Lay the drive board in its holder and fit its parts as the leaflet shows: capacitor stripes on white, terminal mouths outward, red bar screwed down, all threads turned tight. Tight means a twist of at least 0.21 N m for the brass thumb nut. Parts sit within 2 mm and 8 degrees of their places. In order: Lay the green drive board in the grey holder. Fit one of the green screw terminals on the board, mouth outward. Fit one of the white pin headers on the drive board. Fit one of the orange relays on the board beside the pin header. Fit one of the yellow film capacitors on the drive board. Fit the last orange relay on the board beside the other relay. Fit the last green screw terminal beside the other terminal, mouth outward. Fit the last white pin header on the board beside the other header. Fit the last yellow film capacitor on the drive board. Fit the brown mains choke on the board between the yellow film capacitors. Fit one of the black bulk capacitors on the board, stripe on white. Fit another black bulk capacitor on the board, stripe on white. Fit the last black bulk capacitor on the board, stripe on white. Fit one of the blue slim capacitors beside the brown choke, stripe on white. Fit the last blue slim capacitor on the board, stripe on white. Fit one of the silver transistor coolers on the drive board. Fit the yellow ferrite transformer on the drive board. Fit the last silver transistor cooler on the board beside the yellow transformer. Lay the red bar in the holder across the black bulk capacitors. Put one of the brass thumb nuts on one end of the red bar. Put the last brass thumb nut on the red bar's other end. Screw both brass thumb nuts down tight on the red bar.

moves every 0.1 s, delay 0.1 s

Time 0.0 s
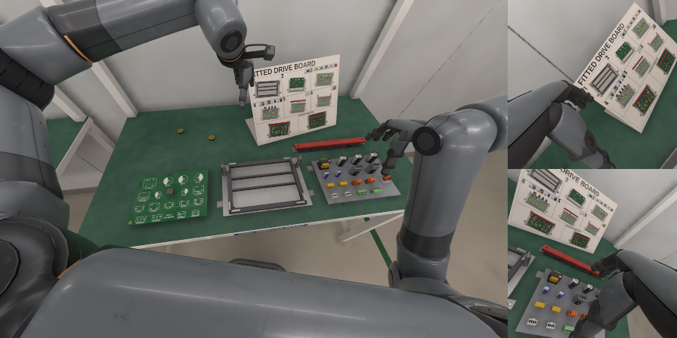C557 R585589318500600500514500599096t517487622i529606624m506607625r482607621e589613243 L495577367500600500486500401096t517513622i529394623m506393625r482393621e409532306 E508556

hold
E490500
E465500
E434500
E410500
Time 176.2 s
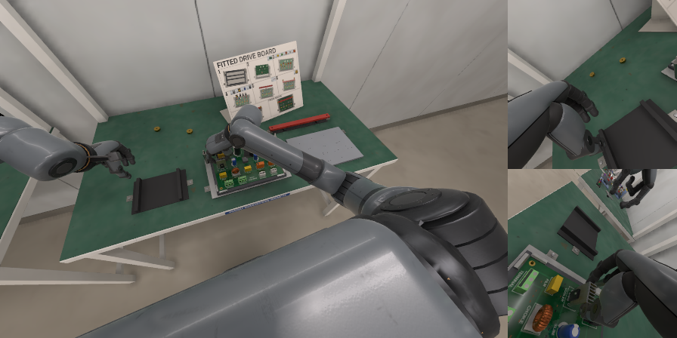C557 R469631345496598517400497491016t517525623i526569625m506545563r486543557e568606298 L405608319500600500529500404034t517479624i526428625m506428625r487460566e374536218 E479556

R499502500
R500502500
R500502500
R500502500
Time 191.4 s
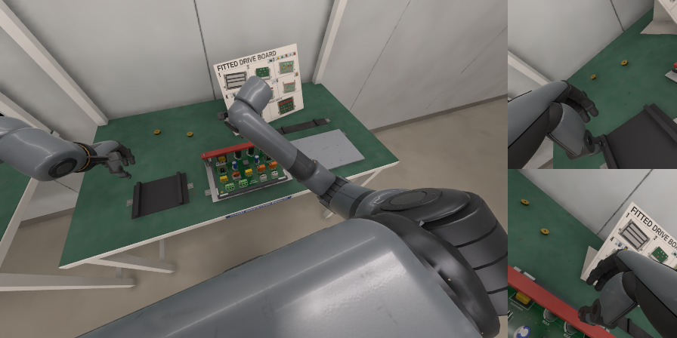C556 R488610365499600500468500595037t517520624i526573625m506573625r487540566e559609298 L404608319500600501530501404034t517479624i526428625m506428625r487460566e373536219 E479556

B550500501
B545500501
B534500500
B519500500
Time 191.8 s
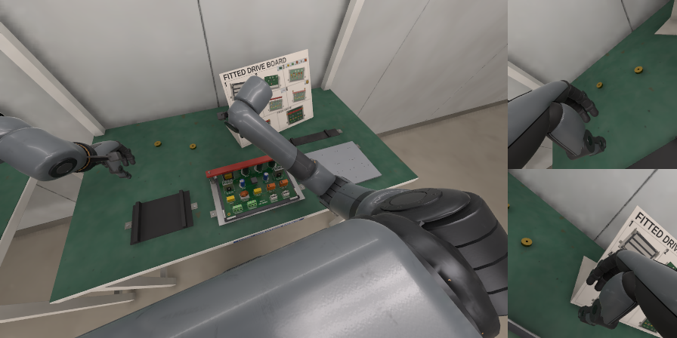C557 R489611364499600499468501595037t517520624i526573625m506573625r487540566e560609295 L405609318500600500529500404034t517479624i526428625m506428625r487460566e374536217 E479556

hold
hold
hold
hold
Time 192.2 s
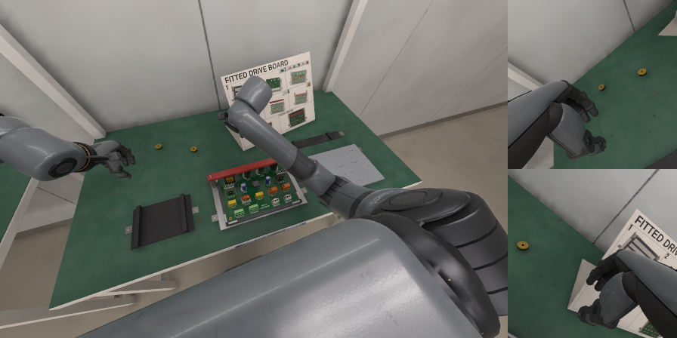C556 R488611364499600499468500595037t517520624i526573625m506573625r487540566e559609297 L404608319500600500529500404034t517479624i526428625m506428625r487460566e374536219 E479556

hold
R492493501t500499500i500502500m500502500 B500500500
R483484500
R471485500
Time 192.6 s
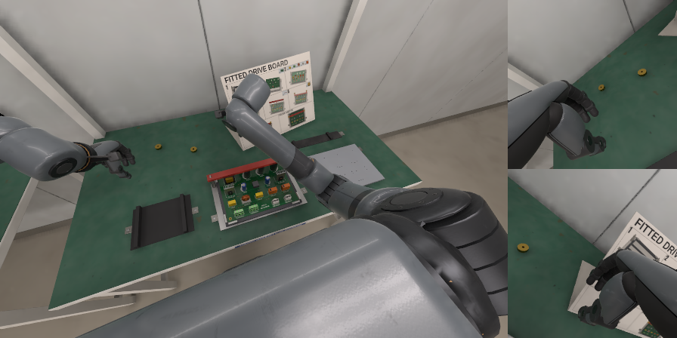C557 R485608364499600499468500595039t517519624i526575625m506575625r487540566e556608299 L404608319500600500529500404034t517479624i526428625m506428625r487460566e373536218 E479556

R461494500500500499500
R457506501
R458515501
R460520500
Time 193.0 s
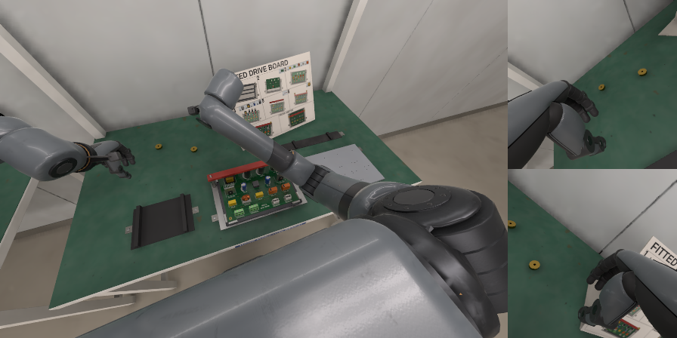C557 R467609365500600499468501595040t517519624i526575625m506575625r487540566e544604303 L405608319500600500530500404034t517479624i526428625m506428625r487460566e374536218 E479556

R460521500
R461522501e483491506
R462524503e487487511
R466526506e488485512
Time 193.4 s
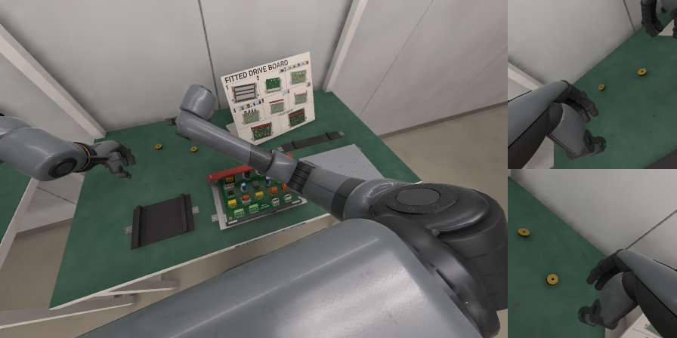C557 R452618365500600499468501595040t517519624i526575625m506575625r487540566e536602305 L405608319500600500530500404034t517479624i526428625m506428625r487460566e374536218 E479556

R469527507e486486509
R471528507e484485508
R472528507501500501500e482486505
R481524506
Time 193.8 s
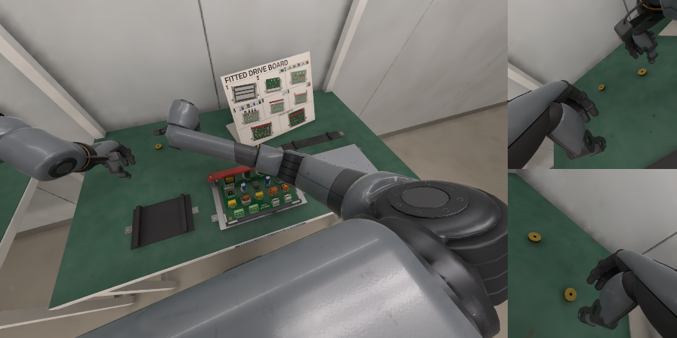C557 R436631369501600500468501595040t517519624i526575625m506575625r487540566e527593310 L404608319500600500530500404034t517479624i526428625m506428625r487460566e374536218 E479556

R490520503
R497512501
R500504500
hold
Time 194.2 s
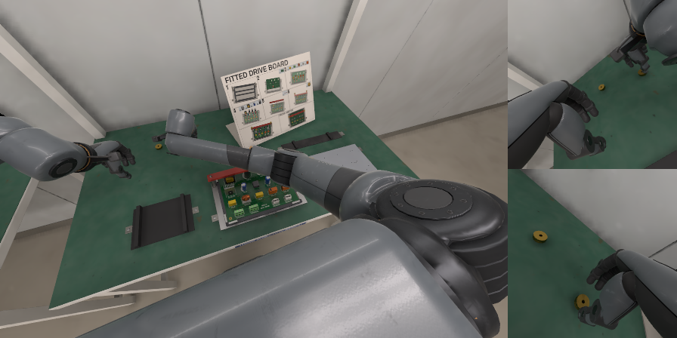C557 R434637370500600500468500595040t517519624i526575625m506575625r487540566e524593309 L405608319500600500529500404034t517479624i526428625m506428625r487460566e374536218 E479556

hold
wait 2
R502508501
R503516501
R502518501
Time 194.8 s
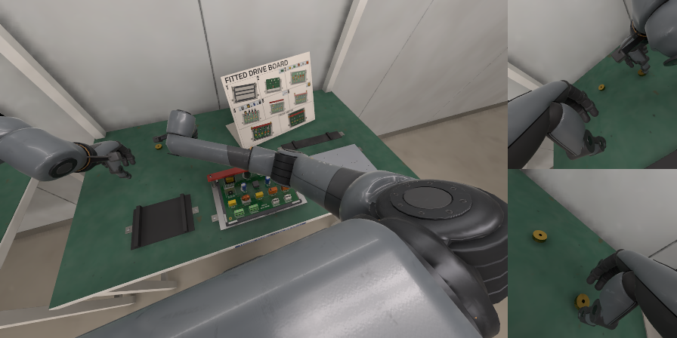C557 R434640370500600500468500595040t517519624i526575625m506575625r487540566e525594308 L405608319500600500529500404034t517479624i526428625m506428625r487460566e374536218 E479556

R501515501
R500509500
R500503499
hold
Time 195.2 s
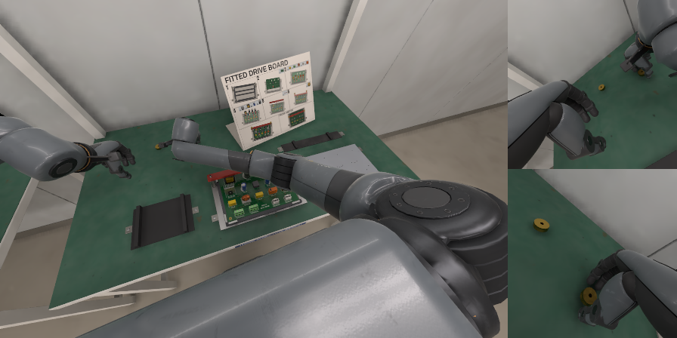C557 R435645370500600500468500595040t517519624i526575625m506575625r487540566e524595307 L405608319500600500529500404034t517479624i526428625m506428625r487460566e374536218 E479556

hold
Rt500504500i500496500m500497500
Rt500509500i499490500m500491500
Rt500513500i499487500m500487500
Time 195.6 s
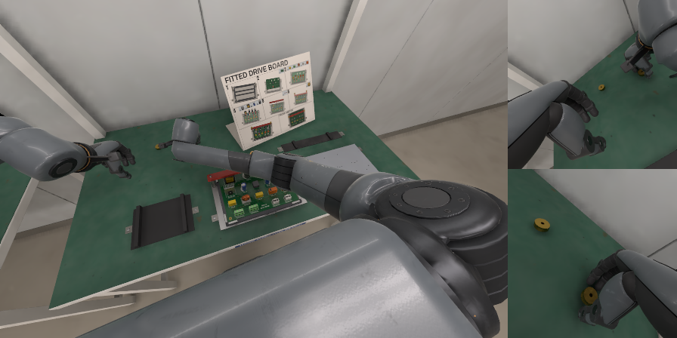C557 R435645370500600500468500595032t517523624i526571625m506572625r487540566e524595307 L405608319500600500529500404034t517479624i526428625m506428625r487460566e374536218 E479556

Rt500503499i500497499m500498499
Rt501514496i499493497m500495497r500500498
Rt503526490i499487495m500490495r500500497
Rt504531488i499483495m500486495
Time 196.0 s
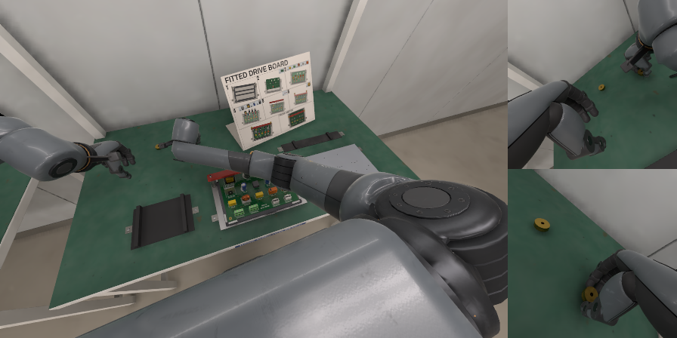C557 R435645370500600500468500595020t516530623i525566624m506565623r487540565e524595307 L405608319500600500529500404034t517479624i526428625m506428625r487460566e374536218 E479556

Rt504529489m500487495r500500497
Rt504526491r500500497
Rt503519494i499487496m500491497r500500497
Rr500500497
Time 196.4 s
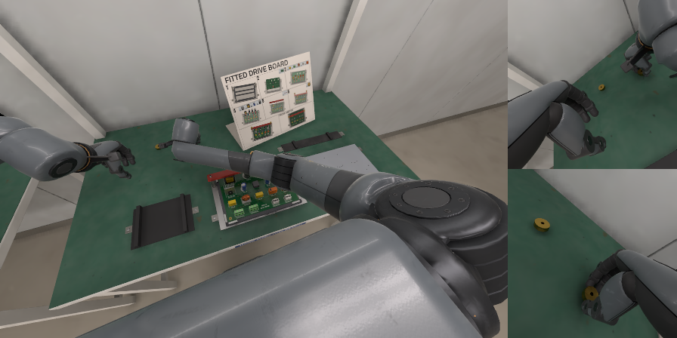C557 R435645370500600500468500595019t516530623i525566625m506565624r487540561e524595307 L405608319500600500529500404034t517479624i526428625m506428625r487460566e374536218 E479556

R500498500t503520493m500492497 L500498500
R500488500r500501497 L500488500
R500475500 L500475500
R500461500e505487514 L501462499
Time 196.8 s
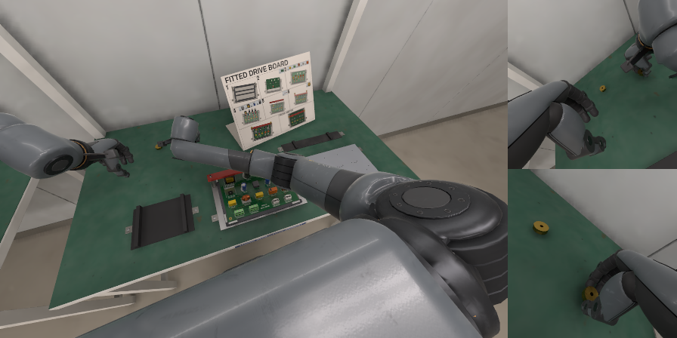C557 R435640370500600500468500595019t516530623i525566625m506565624r487541558e525594308 L404603319500600500530500404034t517479624i526428625m506428625r487460566e374534216 E479556

R501452500r500501499e506480519 L501456499
R501449500t503522493i499486496m500491496e502480516 L501462500
R500451500t504525491i499485495m500489495r500502499 L500473500
R499461499t504528489i499483494m500488495 L500486500
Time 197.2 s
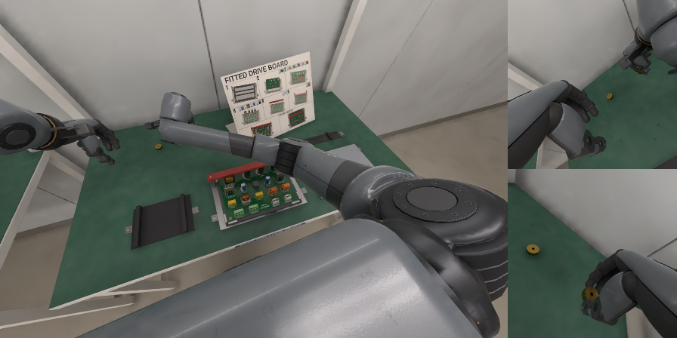C557 R435618370499600500468500595019t516530623i525566625m506565623r486542557e526586314 L404587319500600500530500404034t517479624i526428625m506428625r487460566e375530214 E479556

R500472500t504525491i499485495m500489496
R501486500t503520493i499487496m500492497
hold
R500500500
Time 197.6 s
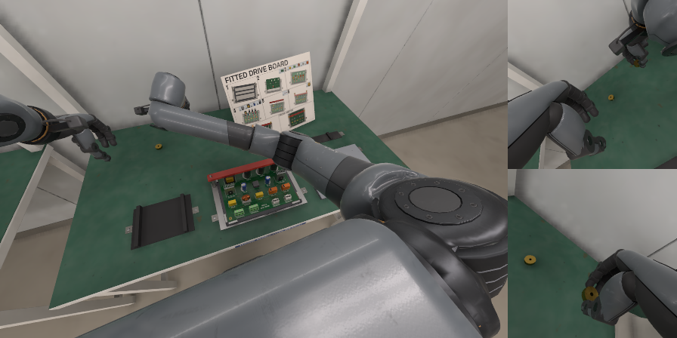C557 R435611370500600500468500595019t516530623i525566624m506565624r486543556e526584316 L405586319500600500529500404034t517479624i526428625m506428625r487460566e375530214 E479556

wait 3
R500500500 L500500500
hold
hold
E502500
E517500
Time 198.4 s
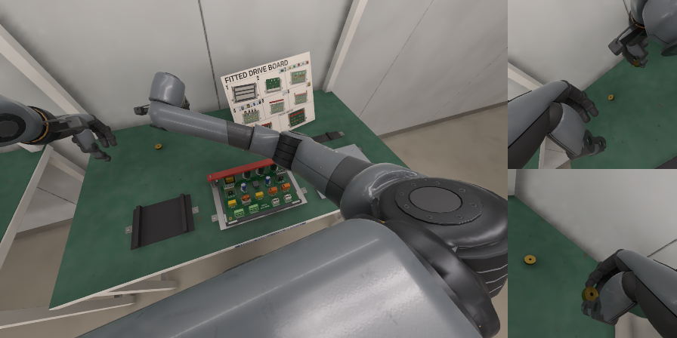C557 R435611370500600500469500595019t516530623i525566624m506565624r486543556e526584316 L405586319500600500529500404034t517479624i526428625m506428625r487460566e375530214 E479556

E543500
E565500
E569500
E551500
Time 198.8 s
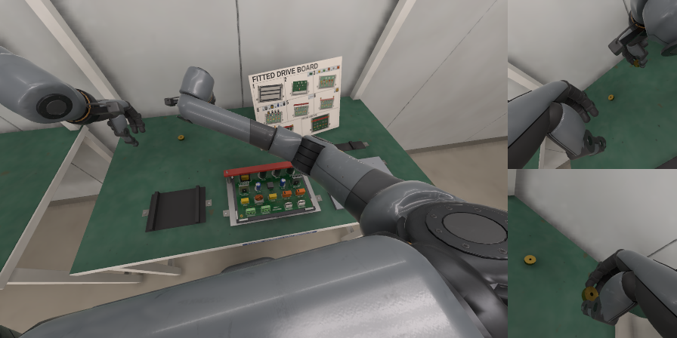C557 R468611381500600500490500600019t516530623i525566624m506565624r486543556e544584308 L427586338500600500507500400034t517479624i526428625m506428625r487460566e375530242 E492556

hold
hold
hold
hold
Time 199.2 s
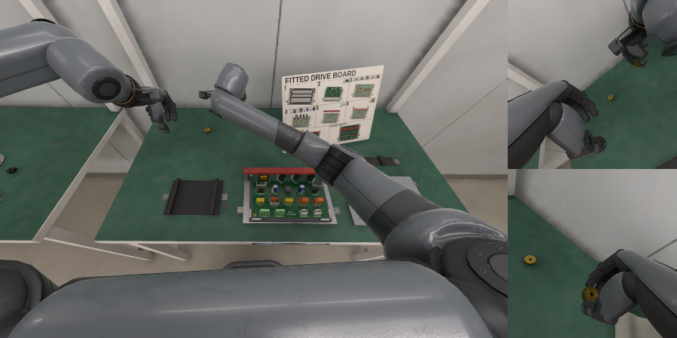C557 R483611384500600500500500600019t516530623i525566624m506565624r486543556e552584303 L438586344500600500498500400034t517479624i526428625m506428625r487460566e377530254 E497556

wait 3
R500503500t504520493e500502501 L500503500e500503500
R500509500e500508501 L500509500e500509500
R500517500e500515500 L500517500e500516500
R500523500e500520499 L500523500e500519500
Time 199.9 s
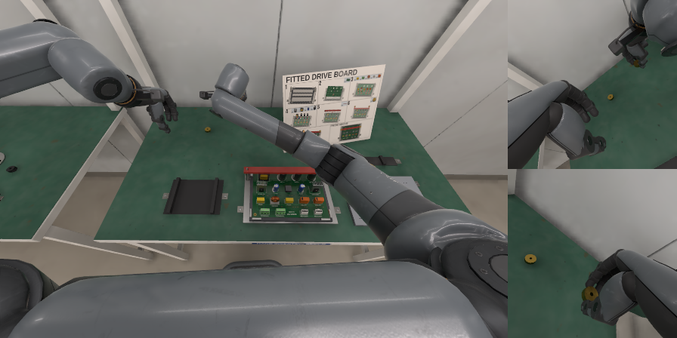C557 R483611384500600500500500600019t517530623i525566625m506564624r486543556e552585303 L438586345500600500498500400034t517479624i526428625m506428625r487460566e377531255 E497556

R500524500e500521499 L500524500e500520500
R500521500e500520500 L500521500e500520500
R500518500e500519501 L500519499e500520500
R500518500e500520501 L500519499e500520500
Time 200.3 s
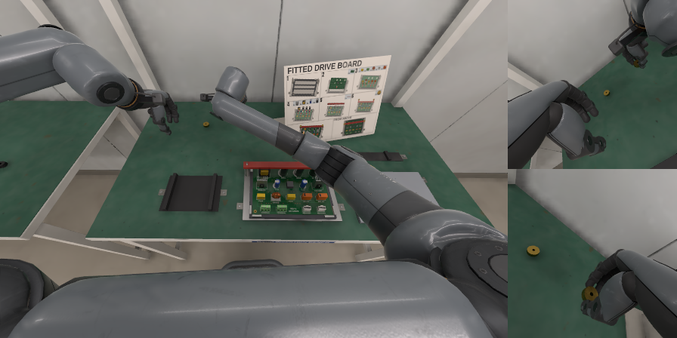C557 R483613384500600500500500600019t517530623i525566625m506564624r486543556e552585303 L438588344500600500498500400034t517479624i526428625m506428625r487460566e377531255 E497556

R500520499e500521500 L500521500e500521500
R500520500e500520500 L500520500e500520500
R500518500e499519500 L500518500e500519500
R500516500e499518501 L501516500e500518500
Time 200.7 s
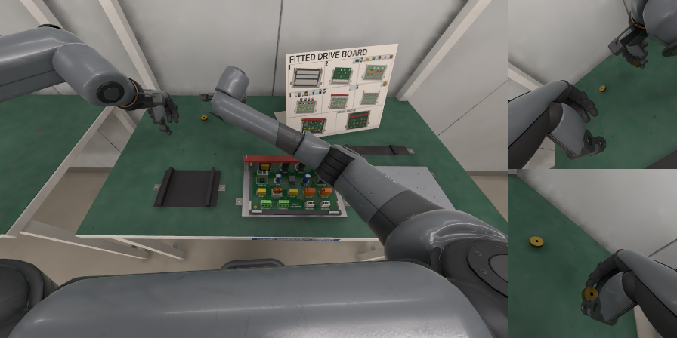C557 R483613384500600500500500600019t517530623i525566625m506564624r486543556e552585303 L438588344500600500498500400034t517479624i526428625m506428625r487460566e377531254 E497556

R500511499e500515502 L501511499e500516499
Re500507502
hold
hold
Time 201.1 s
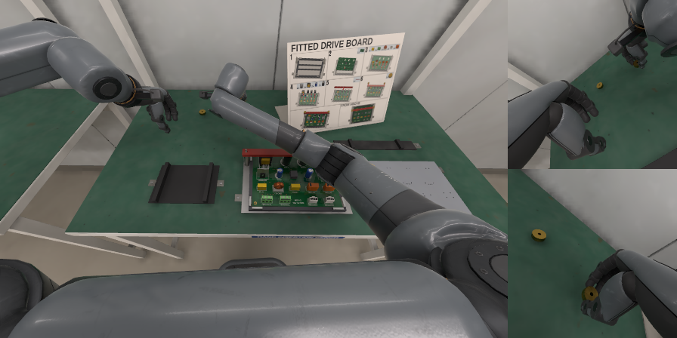C557 R483611384500600500500500600019t517530623i525566625m506564624r486543556e552583303 L438586344500600500498500400034t517479624i526428625m506428625r487460566e377529254 E497556

L500501500
hold
L500501503t500503500i500497500m500497500
L502503512
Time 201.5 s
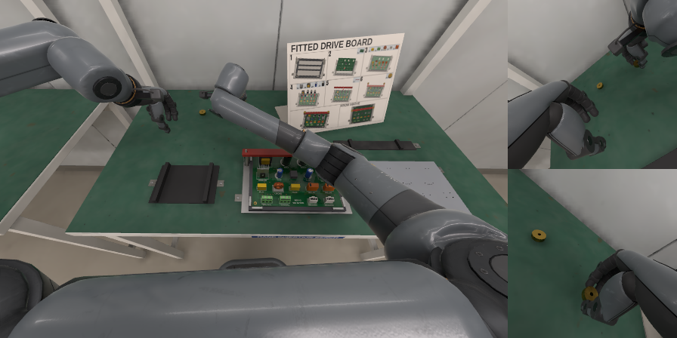C557 R483611384500600500500500600019t517530623i525566625m506564624r486543556e552584303 L438586345500600500498500400035t517479624i526428625m506428625r487460566e377530255 E497556

L503506524
L504510537
L505513545
L506513548
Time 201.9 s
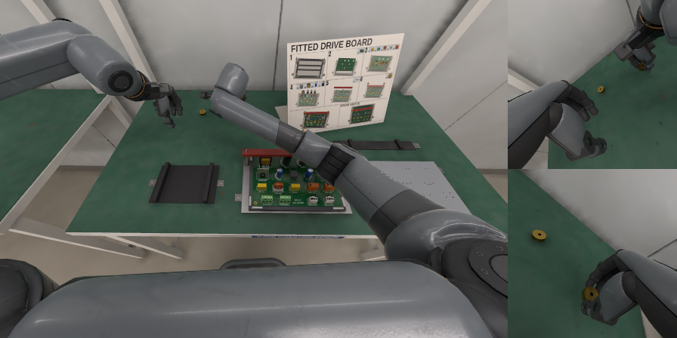C557 R483611384500600500500500600019t517530623i525566625m506564624r486543556e552584303 L440589357500600500498500400040t516482624i526425625m506425625r487460566e381535268 E497556

L506512548
L506512548
L506512549
L505513549
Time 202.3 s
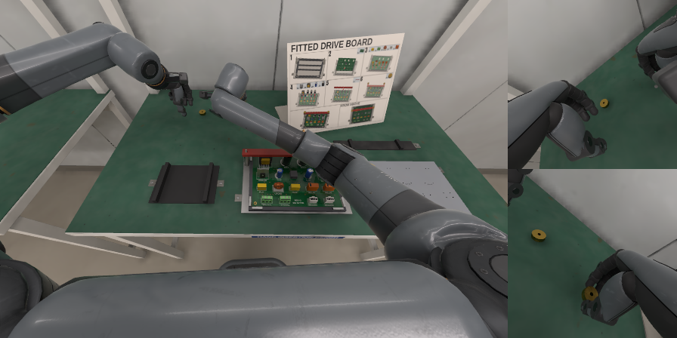C557 R483611384500600500500500600019t517530623i525566625m506564624r486543556e552584303 L442595379500600499498499400040t517482624i526425625m506425625r487460566e391542284 E497556

L505515546501500500500
L505522538
Rt502520493i499488496m500491496 L503528528
L501527515
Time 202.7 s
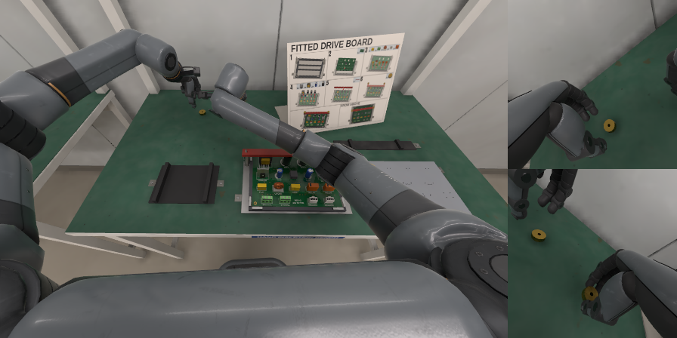C557 R483611384500600500500500600019t517530623i525566625m506564624r486543556e552584303 L445604397500600498497499400040t517482624i526425625m506425625r487460566e404549295 E497556

L500519506
L500509501
L500502500
hold
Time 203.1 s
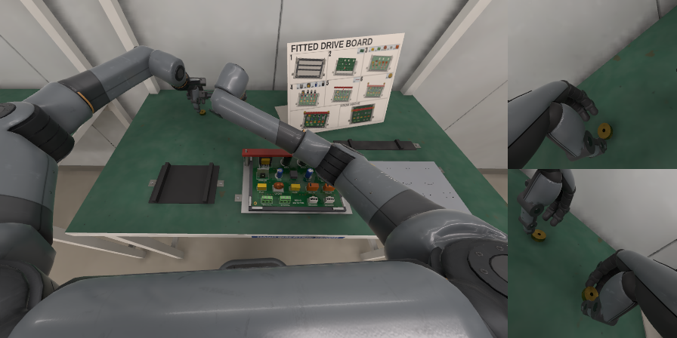C557 R483611384500600500500500600019t517529623i525566624m506564623r486543556e552584303 L445611400500600500497500400040t517482624i526425625m506425625r487460566e405552296 E497556

hold
L501508500
L502516500
L501519500
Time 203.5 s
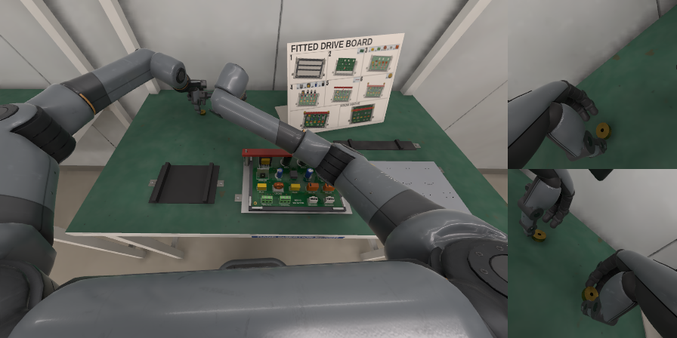C557 R483611384500600500500500600019t517529623i525566624m506564623r486543556e552584303 L445614400500600500497500400040t517482624i526425625m506425625r487460566e406553297 E497556

L500516500
L500509500
L500502500
hold
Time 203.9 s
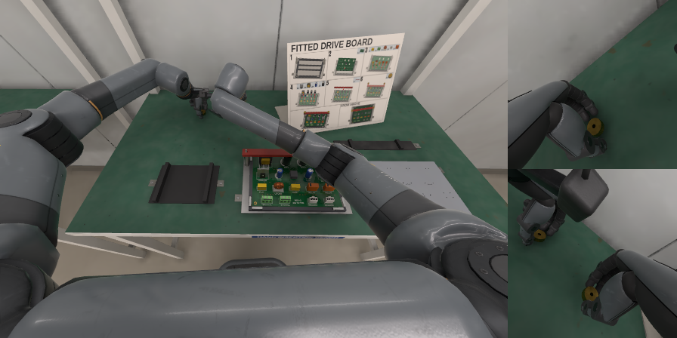C557 R483611384500600500500500600019t517529623i525566624m506564623r486543556e552584303 L445619400500600500498500400040t517482624i526425625m506425625r487460566e406555297 E497556

Lt500496500i500503500m500503500
Lt500491500i499509500m500509500
Lt500487500i499512500m500512500
Lt501495499i500503499m500503499
Lt502483495i499508497m500507497r500500498
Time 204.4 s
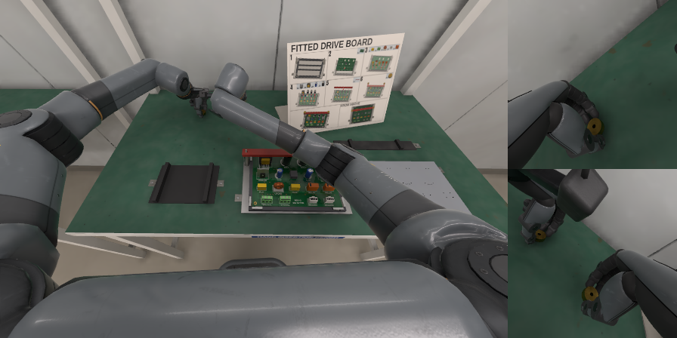C557 R483611384500600500500500600019t517529623i525566624m506564623r486543556e552584303 L445619400500600500498500400023t516473624i525433625m506435625r487460566e406555297 E497556

Lt503472489i499514495m500511494r500500497
Lt503470488i499517494m500514494
Li499518495r500500497
Lt503479493i499515496m500510497r500500497
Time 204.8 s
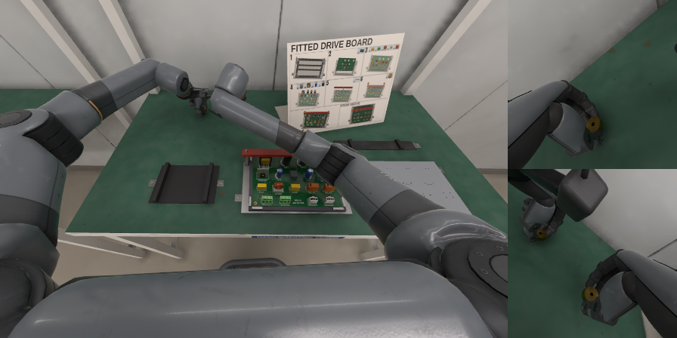C557 R483611384500600500500500600019t517529623i525566624m506564623r486543556e552584303 L445619400500600500498500400018t516469622i525433624m506436623r487460564e406555297 E497556

Lt503482494i499513496m500508497
Li499513496r500500497
R501498500 L500498499
R501488500 L500487499
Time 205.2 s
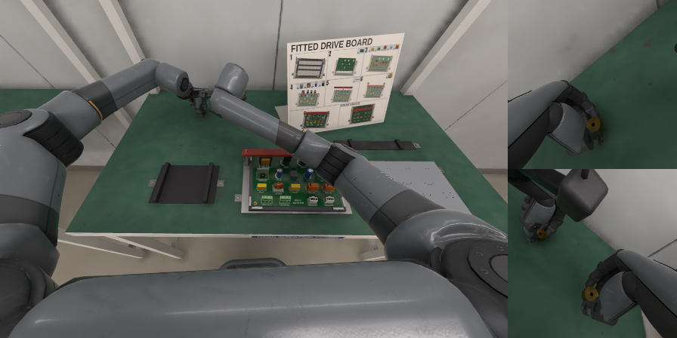C557 R483611384500600500500500600019t517529623i525566624m506564623r486543556e552584303 L445619400500600500498500400019t517470623i525433624m506436623r487460560e406555297 E497556

R501476499500499500500 L500475500r500499498
R507467494500497500500 L501464499
R517466489500493500500 L502459497500499500500
R531476482500482500500t503522493i499487497m500490496 L506463492500492500500r500499499
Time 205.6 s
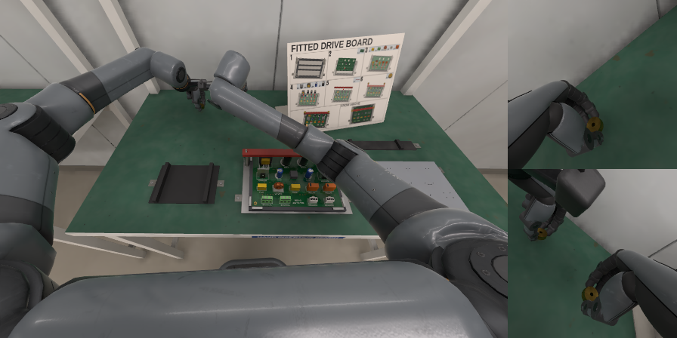C557 R485600382500600500497500600019t517529623i525566624m506564623r486543556e556581305 L446607400500600500498500400019t517470623i525433624m506436623r487459558e405549296 E497556

R543487474499472500500t503525491i499486496m500489495 L509471488500483500500
R552494469499468500500t504528489i499484495m500487494 L511481486500473500500t503479493m500509497r500499499
R554497468500467500500t504529488i499483494 L511489485500465500500t503476491i499515495m500510496
R554498467499467499500 L512495484499462500500t503473490i499517495m500512495
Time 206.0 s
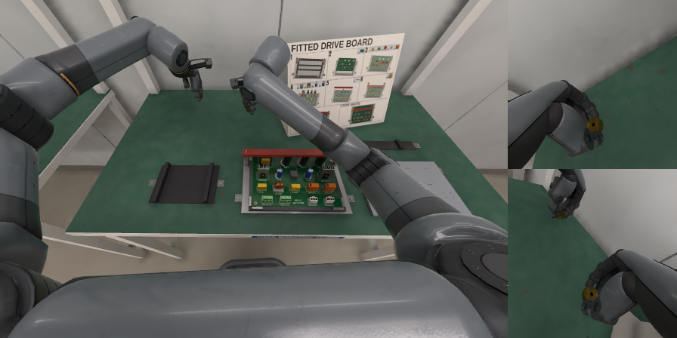C557 R504594370500600500457500590019t517530623i525566625m506564623r486543556e580587296 L449596394501600500529500404019t517470623i525433624m506436623r486458557e406540297 E497556

R554498467499467499500 L513497483499461500500t504472489
R554498467499467500500 L514499481499461500500
R554498467499467500500 L515499480500461501500i499518494
R554498467499467500500 L515499480499461501500
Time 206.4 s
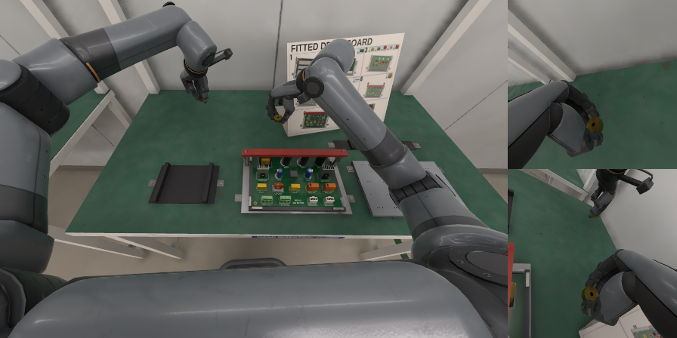C557 R525594358500600501423500563018t517530623i525566625m506564623r486543556e596588285 L454595388501600500572499431018t516470623i525433625m506436623r486457556e414538301 E497556

R554498467498467500500 L515499480499461500500
R554498467498468500500 L514500480499461500500e534500510
R554498468499468500500 L514500480499462500500e535496509
R551498469499469500500e523481479 L515500480499462500500e536492506
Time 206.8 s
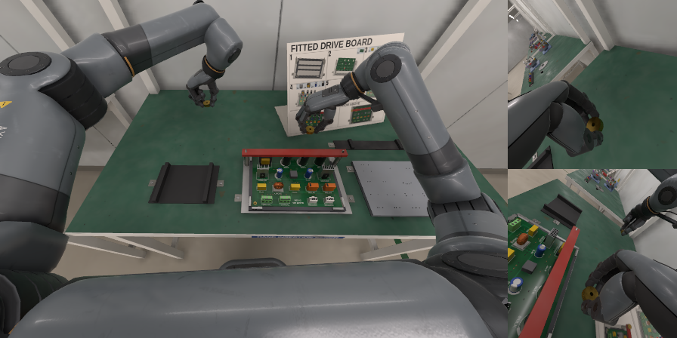C557 R551592341500600501401500513018t517530623i525566625m506564623r486543556e611585269 L461594378501600501600499491018t516470623i525433625m506436623r486457556e431537307 E497556

R545498472498472500500e527468480 L515499479499461500500e534493504
R533500480498480499500e522469484 L514499479499461500500e531493502
R520502488499488500500e513478489 L514499480499461500500e529492500
R509502494499494500500t503526491i499484495m500488495e506488495 L514498481499461500500e524491498
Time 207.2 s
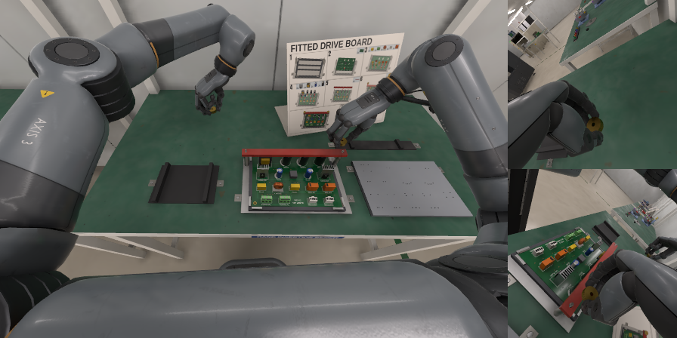C557 R568592331500600500403500477018t517530623i525566625m506564623r486543556e619573262 L467594369500600500588500547018t516470623i525433625m506436623r486457556e444533308 E497556

Rt503519494i499488496m500491496 L514498481500461499500e514493500
R501500500 L514498481500461499500e501497499
L513499481499461499500e491502500
R499500500m500492497 L513499481499461499500e482501500
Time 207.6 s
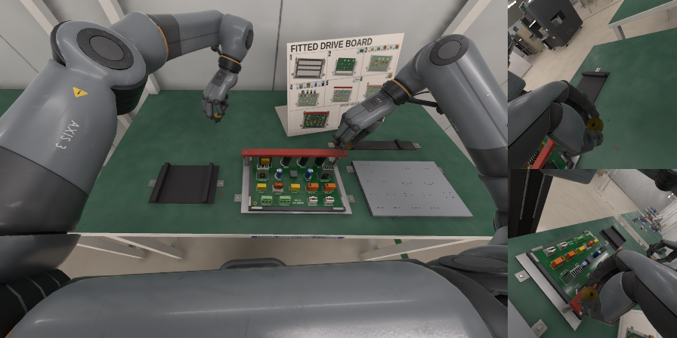C557 R570592330500600500403500474019t517529623i525565624m506564623r486543556e620572262 L473593360499600501546500589018t516470623i525433625m506436623r486457556e446532307 E497556

L514500480500461499500
L514500480500461499500
L514499480499461498500
L514498480499461498500
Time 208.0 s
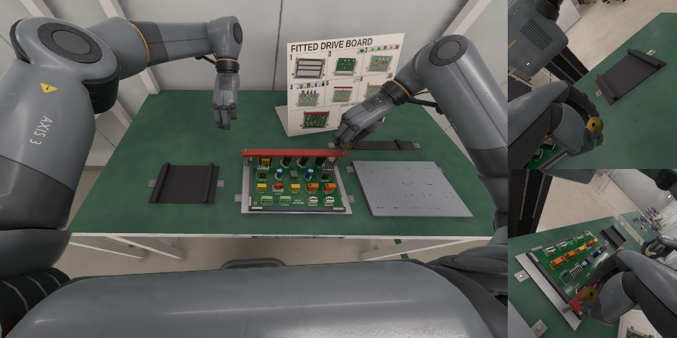C557 R570593330500600500403500474019t517529623i525566624m506564623r486543556e620573262 L479593352499600501489499599018t516470623i525433625m506436623r486457556e433529306 E497556

L514498481500461499500
L514499481500461499500e463487484
L514498480500461498500
L514498480500460498500
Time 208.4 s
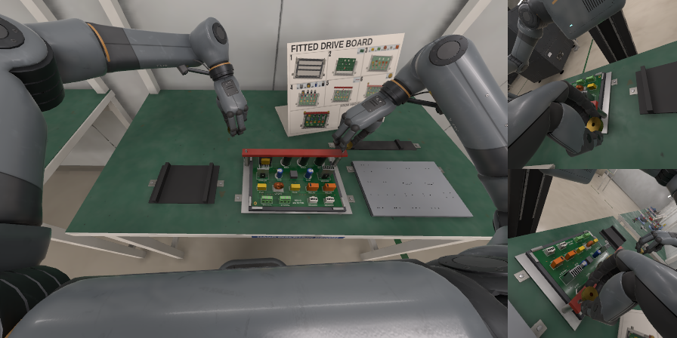C557 R570593330500600500403500474019t517529623i525566624m506564623r486543556e620573262 L485592343499600501436499577018t516470623i525433625m506436623r486457556e417524299 E497556

L514498480500460498500
L514499481500461498500
L514499482500463498500
L511501485500471498500
